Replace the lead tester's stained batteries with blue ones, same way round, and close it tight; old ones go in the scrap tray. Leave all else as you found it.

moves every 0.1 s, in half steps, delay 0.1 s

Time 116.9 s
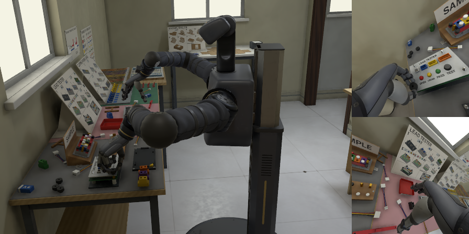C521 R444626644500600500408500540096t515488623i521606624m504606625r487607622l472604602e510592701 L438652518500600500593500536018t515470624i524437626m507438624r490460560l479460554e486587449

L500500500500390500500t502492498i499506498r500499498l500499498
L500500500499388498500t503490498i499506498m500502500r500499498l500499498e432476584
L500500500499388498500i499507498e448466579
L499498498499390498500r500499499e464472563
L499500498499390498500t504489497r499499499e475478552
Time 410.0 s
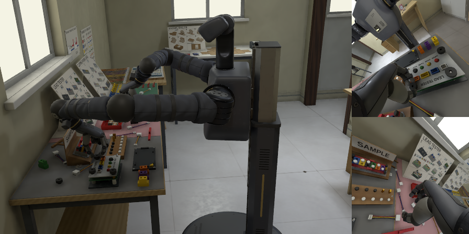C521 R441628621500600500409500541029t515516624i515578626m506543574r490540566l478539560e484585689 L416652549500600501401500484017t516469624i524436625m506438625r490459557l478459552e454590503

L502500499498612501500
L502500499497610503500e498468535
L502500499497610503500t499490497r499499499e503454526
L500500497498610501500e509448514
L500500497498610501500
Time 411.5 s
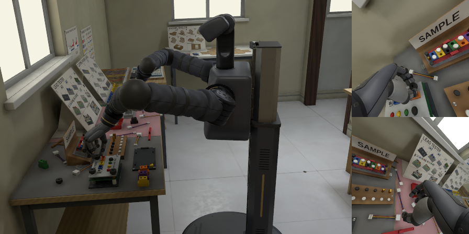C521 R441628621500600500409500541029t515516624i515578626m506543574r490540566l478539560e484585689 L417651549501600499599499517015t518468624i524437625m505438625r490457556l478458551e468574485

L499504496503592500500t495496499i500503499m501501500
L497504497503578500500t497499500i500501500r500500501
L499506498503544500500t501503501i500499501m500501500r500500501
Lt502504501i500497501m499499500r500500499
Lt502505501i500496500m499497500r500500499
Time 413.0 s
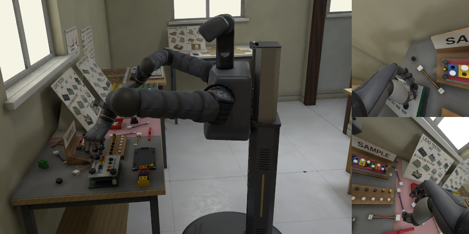C521 R441628621500600500409500541029t515516624i515578626m506543574r490540566l478539560e484585689 L416651549500600501559499581022t515471625i523435626m507436626r490460565l479461558e460582494

Lt500495499i500501500m500501499e493484529
L499500498500494500500t501491497i500502499m499503498r500500498l500499498
L502500499500502500500t501487496i499503498m499504497r500500497l501500497
L500500500500538500500l501500497
L499500498500582500500i500504499m500505498r500500497l501499498
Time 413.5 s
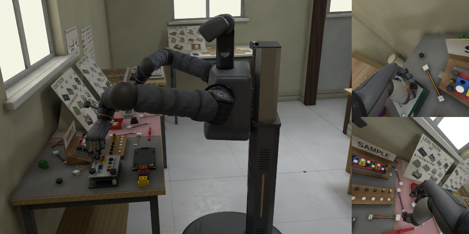C521 R441628621500600500409500541029t515516624i515578626m506543574r490540566l478539560e484585689 L416652549500600500544500590017t515469624i523438625m506437625r490460563l479461557e457580502

L500500497500604500500r500500497l501499498
L502502496500608500500t498490497m500503499l500500498
L500502497500610500500t496494499i499502500m501501500r500500497l500500498
L498504501500610500500
L498504501503602500500t498497500m501501500r500499499l500499499
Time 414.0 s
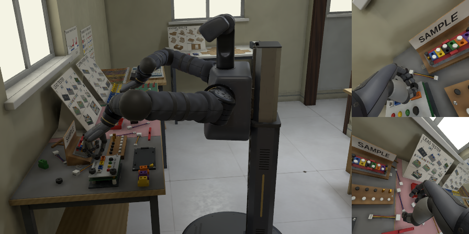C521 R441628621500600500409500541029t515516624i515578626m506543574r490540566l478539560e484585689 L417651549500600499599500514012t517465623i523438625m506439624r490460560l479460554e468581482

L500506497503592500500r500498500l500499500
L500508497503576500500t499498499
L500508497500542500500t498497499i500501500m500503499r500499499
Lt497495498i500502499r500499498l500500499
L497508497m500504498l500499498
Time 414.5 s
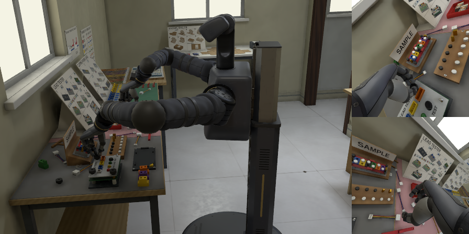C521 R441628621500600500409500541029t515516624i515578626m506543574r490540566l478539560e484585689 L417651549500600499588500452009t519463623i523440625m506438625r490458559l478459553e478585469

Lr500499498
Lm500503499
Lt496500500i500497501m500500499r500501502l501500501
Lt496507501i501493501m500496500r500501503l501502505
Lt496511502i501491502m500493501r500502505l501502507
Lt495512502
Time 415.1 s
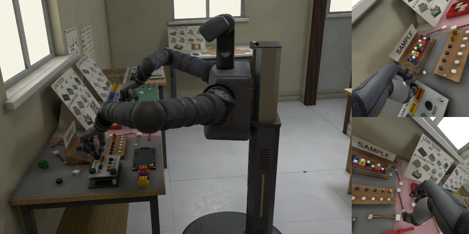C521 R441628621500600500409500541029t515516624i515578626m506543574r490540566l478539560e484585689 L417651549500600500588500452011t519464623i523438625m506438624r490458559l479459553e478585469

Lt496511502l500501504
Lt498505500r500500502
Lt500501500
L500492500t501498500r500500502
L499472498500498500500t501498500r500500502e504482502
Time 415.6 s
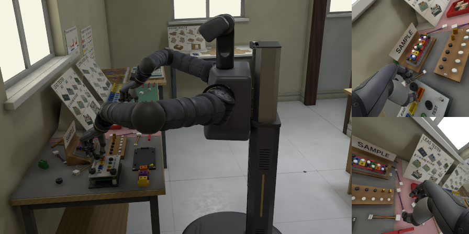C521 R441628621500600500409500541029t515516624i515578625m506543574r490540566l478539560e484585689 L416652549500600499588500453030t514477624i524432626m506431625r490459564l479461560e478586469

L491456492500488500500
L467464475500462500500r500500502
L443482456500434500500
L426496441500416500500
L420500437500408500500e463484543
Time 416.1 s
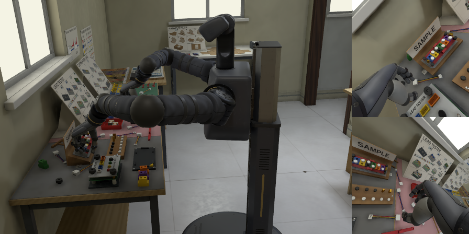C521 R441628621500600500409500541029t515516624i515578625m506543574r490540566l478539560e484585689 L407644541500600500599500487028t515475625i524432626m506431625r490459566l479461560e477582471

L420500437498406501500e455484555
L425504440498410501500e451492561
L438522450498424501500
L454540463498444501500
L475548479497470500500
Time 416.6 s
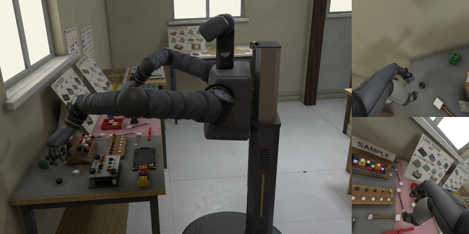C521 R441628621500600500409500541029t515516624i515578626m506543574r490540566l478539560e484584689 L388647526500600501579499561028t515475624i524432626m506431625r490459566l479461560e466580484

L494542492
L502522499
hold
L500500500
hold
L498508501
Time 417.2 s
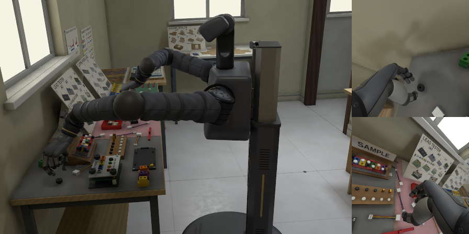C521 R441628621500600500409500541029t515516624i515578625m506543574r490540566l478539560e484585689 L386654524500600500574500567028t515475625i524432626m506431625r490459566l479461560e462584488

L495528507
L492544509501500502500
L495544507
L500534503t500495500i500507500m500505500
L500516500500498500500
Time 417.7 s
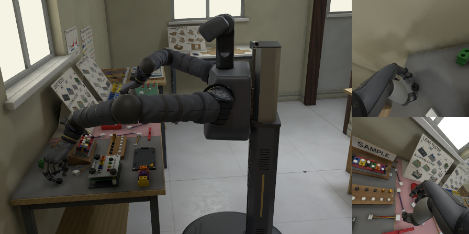C521 R441628621500600500409500541029t515516624i515578625m506543574r490540566l478539560e484585689 L385662526500600500574500567028t515475624i524432626m506431625r490459566l479461560e460587490

L500504500t500495500m500505500
Lt500499500m500501500
Lt500495499i499504499m500502499r500500499l500500499
Lt501491497i499506498m500503498r500500497l500500497
Lt501489497m500504498l501500497
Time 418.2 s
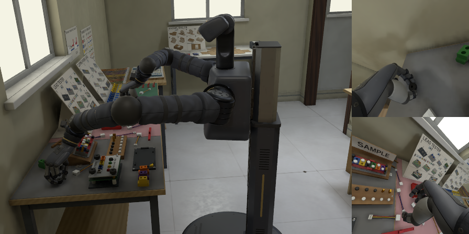C521 R441628621500600500409500541029t515516624i515578625m506543574r490540566l478539560e484585689 L385664526500600500574500568020t515471625i524438626m506436626r490459566l479461560e460588491

L500490500t501489497i499507498m500505498r500500497
L500466500t501489497r500500497l501499497
L503438500500496500500
L508416504500482500500t501488497m499505499r500500497l500500498
L516412510500462500500r499500497l500500498e497456525
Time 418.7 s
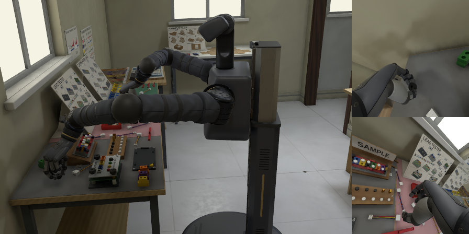C521 R441628621500600500409500541029t515516624i515578625m506543574r490540566l478539560e484585689 L385657526500600500573500569017t515470624i524439626m507437625r491459561l479460555e461585490

L530442517500432500500l500500498e482468551
L539476522499408498500r500499497l500499498e472488570
L542496525500398497500
L544500526500394497500
L546502524499392498500t501489497r499499499l500499499e478508567
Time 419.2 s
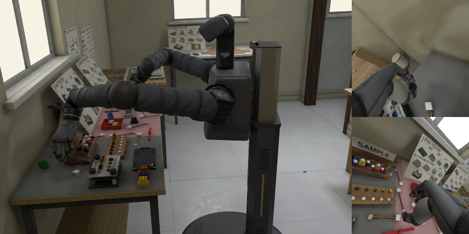C521 R441628621500600500409500541029t515516624i515578625m506543574r490540566l478539560e484585689 L392644529499600500525500597017t515470624i524439626m506437625r490459558l479460552e456580503

L546502524499392498500e482510556
L544498526499392498500e489512540
L546502524499392498500r500499499e493504526
L546502524499392498500e498502504
L546500524502392499500
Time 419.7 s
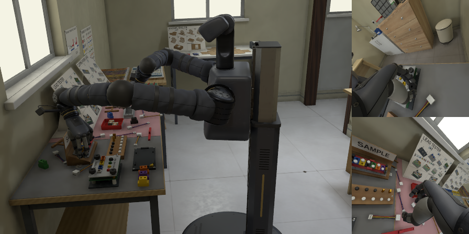C521 R441628621500600500409500541029t515516624i515578625m506543574r490540566l478539560e484585689 L405644537499600500424500565017t515470624i524439626m506437625r490458556l478459551e453582515

L546502524502392499500
L545502523502392499500
L545500523502392499500e534490412
L547500523502392499500e546480405
L549500525502392499500e557484399
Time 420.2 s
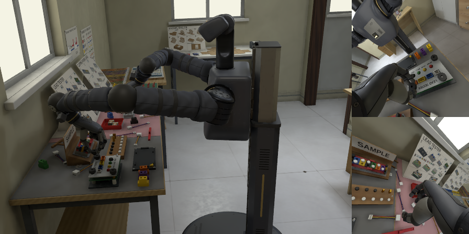C521 R441628621500600500409500541029t515516624i515578626m506543574r490540566l478539560e484585689 L417644544499600499404499471017t515470624i524439626m506437625r490457556l478459551e457581500

L546500524502392499500
L546500524503392500500e573504399
L545500523503396500500e575510408
L541500521503408500500e565512428
L534504519503424500500e552508450
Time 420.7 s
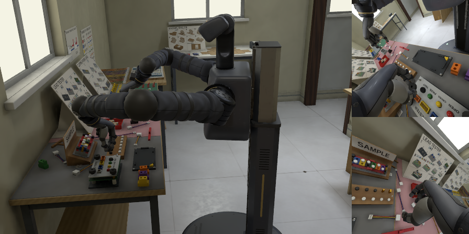C521 R441628621500600500409500541029t515516624i515578626m506543574r490540566l478539560e484584689 L430644550500600499472499404017t515470624i524439626m506437625r490457556l478459551e474579474

L523514515503446500500e533514468
L512520508503468500500e514514486
L505516503e505508493
Le500502500
L502500499500500500500
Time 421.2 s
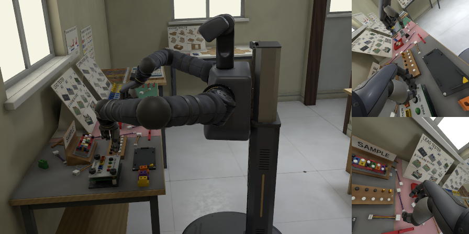C521 R441628621500600500409500541029t515516624i515578626m506543574r490540566l478539560e484584689 L435647553500600500516500401017t515470624i524439626m506437625r490457556l478459551e482582467

hold
L501502502
L504508502
L504512502
L503512500
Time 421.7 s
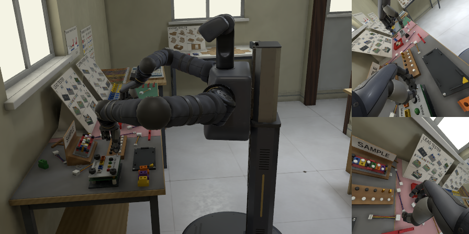C521 R441628621500600500409500541029t515516624i515578626m506543574r490540566l478539560e484585689 L435648553500600500516500401017t515470624i524439626m506437625r490457556l478459551e482582467

L501510502
L500510500
L500512500
L497514500
L494514499499512498500e488516505
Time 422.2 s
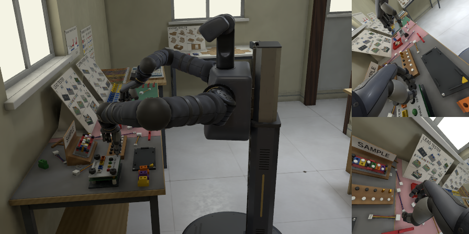C521 R441628621500600500409500541029t515516624i515578626m506543574r490540566l478539560e484585689 L436650553500600501516501401017t515470624i524440626m506438625r490457556l478459551e482583467

L494510499497550500500t500489497e470540514
L497504500500586500500m500506498
L499500498500602500500
L500498500500608500500
L500498500500612500500
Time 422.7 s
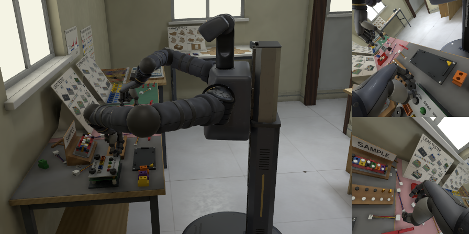C521 R441628621500600500409500541029t515516624i515578626m506543574r490540566l478539560e484584689 L435652553500600499462499407017t515469624i524439626m506436626r490457556l478459551e472589473

L498496501500612500500
L498496501499612498500
L501498502499612498500e455492584
L501498502500612500500
L500498503498612501500e476468571
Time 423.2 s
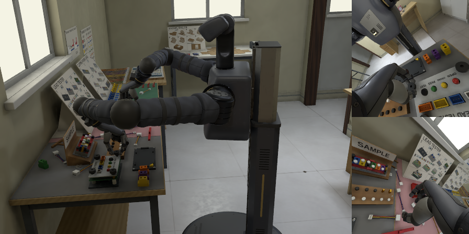C521 R441628621500600500409500541029t515516624i515578625m506543574r490540566l478539560e484584689 L435652553500600501401500486017t515470624i524440626m506437626r490457556l478459551e458590494

L500498503498612501500e486442571
L501498502497612500500e494442559
L502496499497612500500
L502498499498610501500
L503498500500610500500
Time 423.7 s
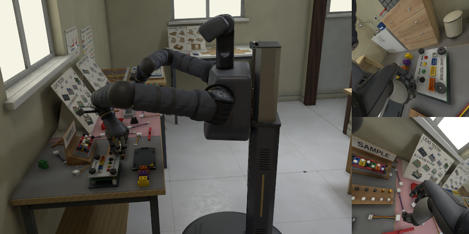C521 R441628621500600500409500541029t515516624i515578625m506543574r490540566l478539560e484585689 L435652553500600500439500579017t515470624i524440626m506437625r490457556l478459551e454580509

L503498500500612500500
L502498499498612501500
L502498499498612501500
L503498497500612500500
L503498497500610500500e535484430
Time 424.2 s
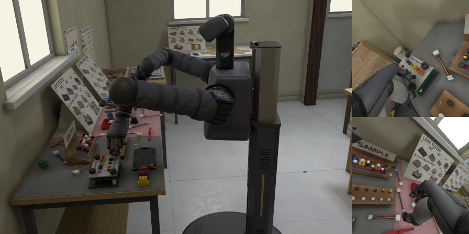C521 R441628621500600500409500541029t515516624i515578625m506543574r490540566l478539560e484585689 L435652554500600500528500596017t515470624i524440626m506437625r490457556l478459551e457577504

L503498497500610500500
L503498497501612502500
L503498497501612502500e566516394
L502498496501610502500
L502498496501602502500
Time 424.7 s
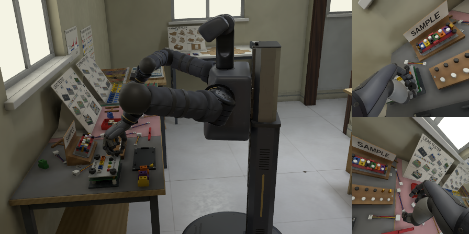C521 R441628621500600500409500541029t515516624i515578626m506543574r490540566l478539560e484585689 L435652554501600500599499514017t515470624i524440626m506437625r490457556l478459551e470577481

L502498496501592502500
L500498497501570502500t498490497m500506497e542510460
L500498497501536502500
hold
hold
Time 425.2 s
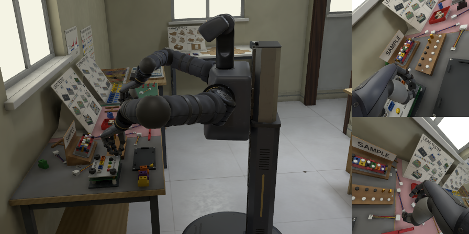C521 R441628621500600500409500541029t515516624i515578626m506543574r490540566l478539560e484585689 L435652554500600500584500446017t515469624i524439626m506437625r490457556l478459551e482581467

hold
L499498498t500494499i499504499m500504499
L499498498500498500500t500499500i500501500m500501500e500510497
L499498498500496500500t500501500i500499500m500499500e501514494
L500498497500490500500t500502500i500497500m500497500e499514496
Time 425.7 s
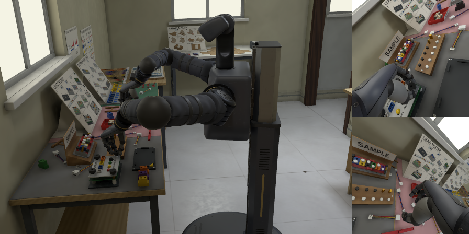C521 R441628621500600500409500541029t515516624i515578625m506543574r490540566l478539560e484585689 L435652554500600500584500446017t514470624i524439626m506436626r490457556l478459551e482582467

L502498499500456500500t500503500i500496500m500496500e479524509
L500496500500420500500t500504500i500496500m500496500e454518532
L500494503500400500500t500502500m500498500
L500494503498392501500i500497500r500500501l500500501
L500496503498390501500r500500503l500500503e426472602
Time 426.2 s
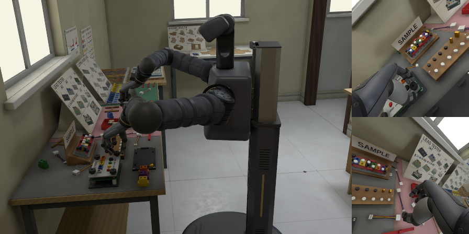C521 R441628621500600500409500541029t515516624i515578625m506543574r490540566l478539560e484585689 L435651553501600500599499485027t514474624i524434626m506432626r490457556l478459551e474586473

L498498501498388501500i499498499r500501503l500501503
L500500500497388500500i499500499r500502507l501502505e449468601
L501500502499390498500l500501503e466448600
L500498500497390500500t501501500r500500504l500500503e479444592
L500498500497390500500r500500502l500500502e487462575
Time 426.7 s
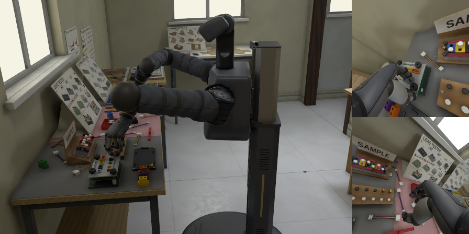C521 R441628621500600500409500541029t515516624i515578626m506543574r490540566l478539560e484584689 L435651553500600501555499584028t514474624i523432625m506431626r490460563l478460556e459577499

L500498500500388500500r500500502
L500498500500388500500e489512527
L499500498500390497500l501500501
L498500501500392500500
L500500500500392500500
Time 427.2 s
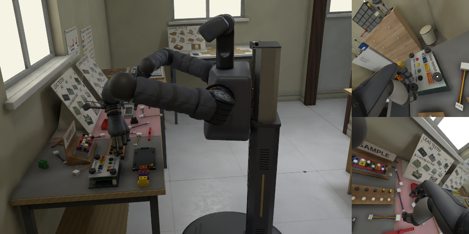C521 R441628621500600500409500541029t515516624i515578626m506543574r490540566l478539560e484585689 L435650553500600500454500589029t515475624i523432625m506431626r490459566l478460559e455576511

L500500500500390500500l500501501e504512471
L499500498500390500500
L499500498501392502500
L500500497501392502500
L500500497501390502500
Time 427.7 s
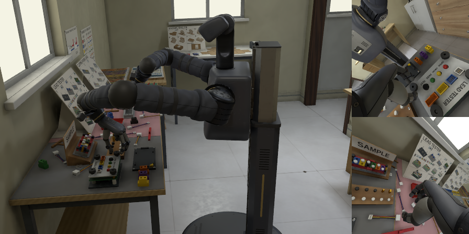C521 R441628621500600500409500541029t515516624i515578626m506543574r490540566l478539560e484585689 L435651554500600499400500506029t515475624i523432625m506431626r490459566l478461560e457580502

L502500499501390502500
L502500499501390502500
L502500499501390502500
L502500499501392502500t500497500i500502500m500504499e565508418
L502502499501396502500t500495500i500504500m500506499
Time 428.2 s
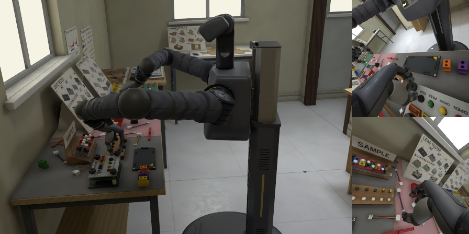C521 R441628621500600500409500541029t515516624i515578626m506543574r490540566l478539560e484585689 L435651553500600499445499416029t515475624i523432625m506431626r490459566l478461560e469580480

L503502500501400502500i500504500e558490448
L503500503501426502500t500495500i500504500m501500500
L501500502503468503500t499500500i501500500m500501500
Lt500496499i500501500m500503499r500500499l501499499e506510492
Lt501491497i499503499m500505498r500500497l501500497
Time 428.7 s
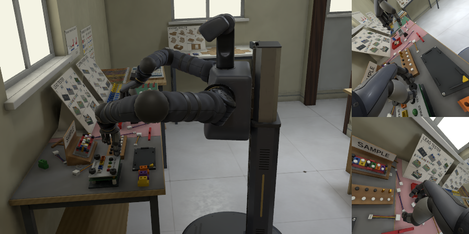C521 R441628621500600500409500541029t515516624i515578626m506543574r490540566l478539560e484584689 L435651554501600500515500401020t515470625i524436625m506435625r490459566l478461560e481578469

L502502499500502500500t501490497i499505499m500505498l501500497e501516494
L503504500t501495499i499503499m500503499r500500497l501500497e499516496
L501504502498526501500t501494499i500504499m500504499r500500497l501500497e487532500
L500504500498566501500e462546520
L500504500499596498500t501491498i500504499m500505499r500500497l500500498
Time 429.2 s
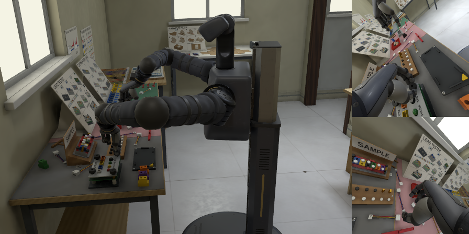C521 R441628621500600500409500541029t515516624i515578625m506543574r490540566l478539560e484584689 L435651553499600500507500400018t515469624i524436625m506436625r490460562l479461556e480584468

L501502502500608497500t500490497i499505498l500500498
L503502500502612499500m500505498r500499497
L502502499500612500500i499504499l500499498
L503502500499612498500r500499498e443494585
L503500500499612498500
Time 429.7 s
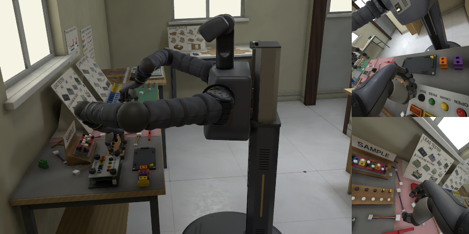C521 R441628621500600500409500541029t515516624i515578626m506543574r490540566l478539560e484585689 L435651553500600500429500430017t515469624i524437625m506437625r490459558l479461553e464590483

L502500499499612498500e461488581
L502500499498612501500r499499499l500499499
L503500500498612501500e479474566
L503500500497612500500e489452563
L502500499497610500500e498448548
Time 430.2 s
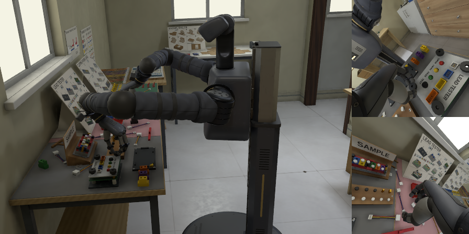C521 R441628621500600500409500541029t515516624i515578626m506543574r490540566l478539560e484585689 L435651554500600501407499537017t515469624i524438625m506437625r490458556l478459551e455586503

L502500499498610501500e503458532
L502500499500610500500e507464515
L500500497499610498500
L500500497498610501500
L500500497500610500500e519476469
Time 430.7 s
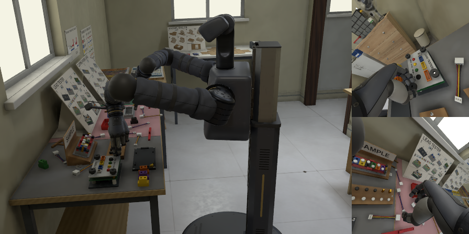C521 R441628621500600500409500541029t515516624i515578625m506543574r490540566l478539560e484585689 L435651554500600500485500599017t516470624i524438625m506437624r490458556l478459551e456575510

L500500497500610500500
L500500497500610500500
L500500497501610502500e538490423
L500500497501610502500
L502500499500610500500
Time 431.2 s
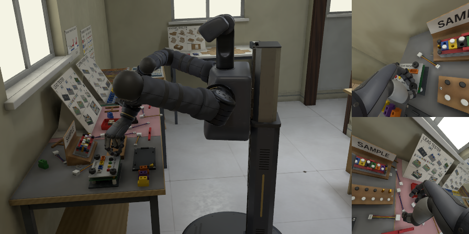C521 R441628621500600500409500541029t515516624i515578626m506543574r490540566l478539560e484585689 L435651554501600500578500562017t516470624i524438625m506438624r490458556l478459551e463571496

L502500499502610499500t498489497m500503499r500499499l500499500e564548386
L499500498503606500500
L499500498503596500500
L500500500503586500500
L499500498503556500500
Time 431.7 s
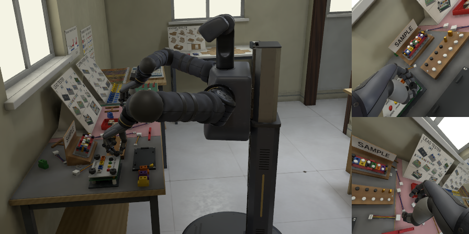C521 R441628621500600500409500541029t515516624i515578626m506543574r490540566l478539560e484585689 L435651553501600499595499468017t516468624i524437625m506437625r490457556l478458551e478579471

hold
hold
hold
Lt499492498
Lt500497499i500502499m500502499
L500500500500498500500t500501500i500499500m500499500e499508498
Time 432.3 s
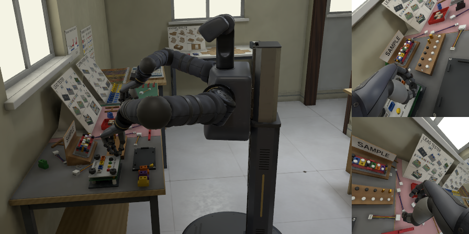C521 R441628621500600500409500541029t515516624i515578625m506543574r490540566l478539560e484585689 L435651553500600500584500446017t515468624i524437625m506436625r490457556l478458551e482582467

L500500500500490500500t500502500i500498500m500498500e496516498
L500498500500456500500t500503500i500497500m500497500e478528511
L500498500500420500500i500497500m500497500e453522534
L500496503500400500500t500502500m500498500
L500496503500392500500r500501502l500501501
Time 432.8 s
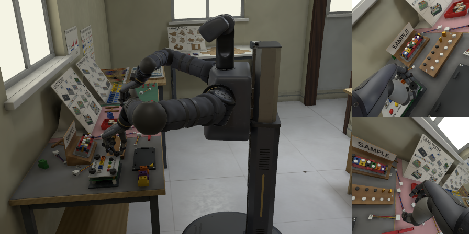C521 R441628621500600500409500541029t515516624i515578626m506543574r490540566l478539560e484585689 L435651553501600500597499476024t516472624i524433625m506433625r490457556l478458551e477586470

L500498503498390501500t500502500r500502504l501502503e427468601
L498498501498390501500m500499500r500501503l501502506
L500498500497390500500r500501506l500500504e450468603
L503500500499390498500l500500502e466452603
L500498500497388500500r500500504l500500502e477456589
